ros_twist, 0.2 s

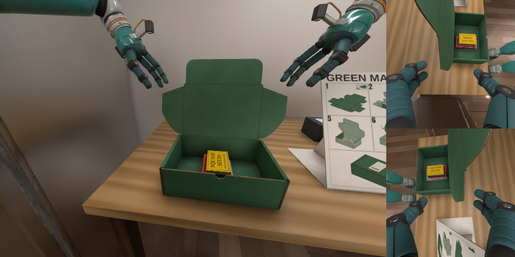R 596 -199 249, -2 55 -83, 100 -2 -3, 90, tips 0 -54 145, 12 53 147, -12 53 146. L 606 181 239, -3 -54 -84, -100 1 2, 89, tips 0 54 145, 12 -53 146, -12 -53 147. Base. Head 8 23. Camera 200 13 271, 91 13 -39, 14 -99 0

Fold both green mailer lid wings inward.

right_twist: {linear: {x: 0.030, y: -0.024, z: -0.008}, angular: {x: 0.01, y: -0.02, z: 0.04}}
right_gripper: {position: 0.090}
right_thumb: {thumb_x: 0.000, thumb_y: 0.000, thumb_z: 0.000}
right_index: {index_x: 0.000, index_y: 0.000, index_z: 0.000}
right_middle: {middle_x: 0.000, middle_y: 0.000, middle_z: 0.000}
left_twist: {linear: {x: 0.000, y: 0.000, z: 0.000}, angular: {x: 0.00, y: 0.00, z: 0.00}}
left_gripper: {position: 0.090}
left_thumb: {thumb_x: 0.000, thumb_y: 0.000, thumb_z: 0.000}
left_index: {index_x: 0.000, index_y: 0.000, index_z: 0.000}
left_middle: {middle_x: 0.000, middle_y: 0.000, middle_z: 0.000}
cmd_vel: {linear: {x: 0.000, y: 0.000}, angular: {z: 0.00}}
head: {pan: 0.00, tilt: 0.00}
